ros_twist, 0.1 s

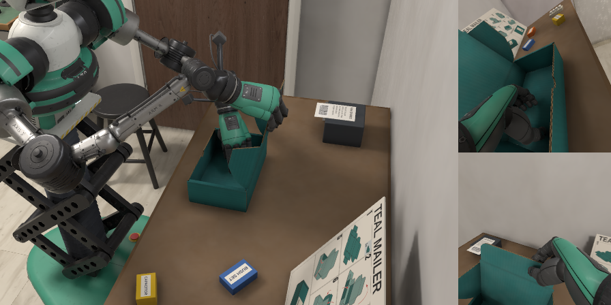R 652 -37 257, 9 50 -86, 99 7 15, 0, tips 16 41 124, 20 53 126, 5 52 124, -12 49 122, -27 50 109. L 519 44 18, 0 0 -100, -58 81 0, 49, tips 15 -15 125, 21 -78 125, 4 -81 125, -13 -80 122, -27 -82 109. Base. Camera 870 -901 861, -27 73 -63, 94 33 -2

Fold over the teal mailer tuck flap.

right_twist: {linear: {x: 0.000, y: 0.000, z: 0.000}, angular: {x: 0.00, y: 0.00, z: 0.00}}
right_gripper: {position: 0.000}
right_thumb: {thumb_x: 0.000, thumb_y: 0.000, thumb_z: 0.000}
right_index: {index_x: 0.000, index_y: 0.000, index_z: 0.000}
right_middle: {middle_x: 0.000, middle_y: 0.000, middle_z: 0.000}
right_ring: {ring_x: 0.000, ring_y: 0.000, ring_z: 0.000}
right_little: {little_x: 0.000, little_y: 0.000, little_z: 0.000}
left_twist: {linear: {x: 0.000, y: 0.000, z: 0.000}, angular: {x: 0.00, y: 0.00, z: 0.00}}
left_gripper: {position: 0.047}
left_thumb: {thumb_x: 0.000, thumb_y: 0.000, thumb_z: 0.000}
left_index: {index_x: 0.010, index_y: -0.005, index_z: 0.001}
left_middle: {middle_x: 0.000, middle_y: 0.014, middle_z: -0.005}
left_ring: {ring_x: 0.000, ring_y: 0.000, ring_z: 0.000}
left_little: {little_x: 0.000, little_y: 0.000, little_z: 0.000}
cmd_vel: {linear: {x: 0.000, y: 0.000}, angular: {z: 0.00}}
